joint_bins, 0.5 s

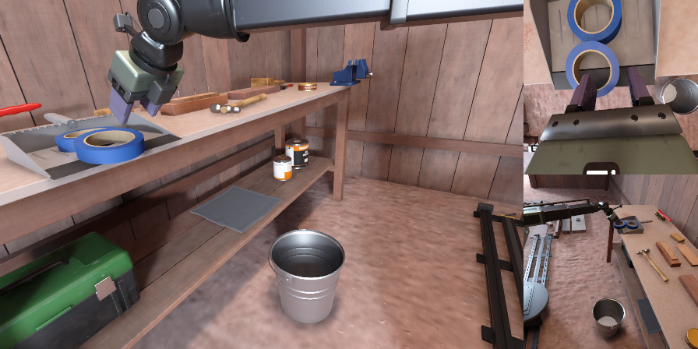R joints -19 155 155 -14 -47 -160, 850 238 860, 70 5 -71, 8 -100 0, 51. Torso joints 520. Camera 382 506 923, 54 -74 -39, -82 -57 -6

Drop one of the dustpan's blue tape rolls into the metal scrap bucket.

132 142 142 136 120 121 139 127
